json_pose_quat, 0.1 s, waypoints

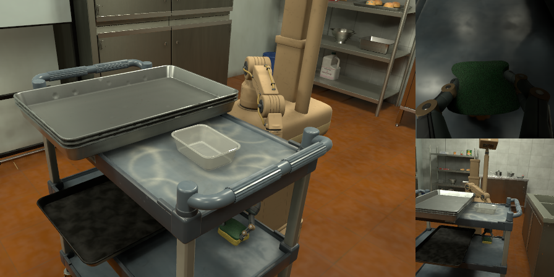R 402 255 557, 74 2 -67, 2 -100 0, 61, tips 0 -41 122, 10 33 123, -10 36 123. Camera 1107 862 1343, -61 -65 -45, -74 67 5
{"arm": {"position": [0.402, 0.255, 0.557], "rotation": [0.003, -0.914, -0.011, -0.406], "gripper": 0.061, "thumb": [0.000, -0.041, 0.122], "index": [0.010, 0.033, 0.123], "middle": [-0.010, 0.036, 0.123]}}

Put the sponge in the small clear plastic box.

{"arm": {"position": [0.396, 0.290, 0.557], "rotation": [0.006, -0.915, -0.010, -0.404], "gripper": 0.048, "thumb": [0.000, -0.036, 0.123], "index": [0.010, 0.030, 0.123], "middle": [-0.010, 0.030, 0.123]}}
